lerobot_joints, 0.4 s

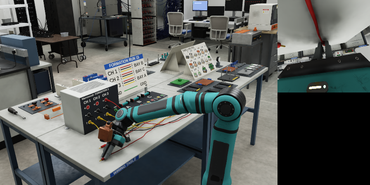R joints -5 -11 123 52 68 -101, 534 205 15, 7 74 -67, -100 9 0, 11. Camera -305 1071 795, 54 -77 -35, -83 -56 -5
{"j1.pos": -5.0, "j2.pos": -10.8, "j3.pos": 123.1, "j4.pos": 52.2, "j5.pos": 67.8, "j6.pos": -100.7, "grip.pos": 10}

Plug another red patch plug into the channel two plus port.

{"j1.pos": -3.9, "j2.pos": -11.9, "j3.pos": 118.8, "j4.pos": 50.5, "j5.pos": 71.7, "j6.pos": -96.5, "grip.pos": 0}
